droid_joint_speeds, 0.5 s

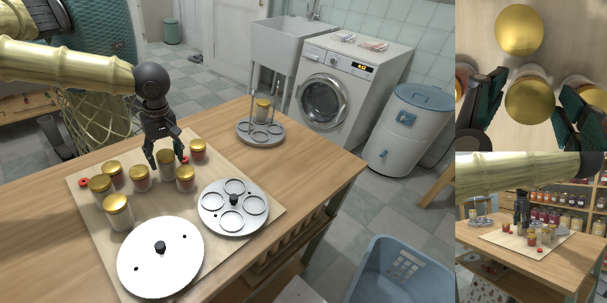R joints 109 52 63 105 98 75 -105, 735 -284 86, 1 0 -100, -44 -90 -1, 66. Torso joints 630. Base. Camera 1171 -624 565, -41 64 -65, 82 57 3

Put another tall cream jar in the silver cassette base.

[0.00, 0.00, 0.00, 0.00, 0.00, 0.00, 0.00, 0.59, 0.000, 0.000, 0.000, 0.000]
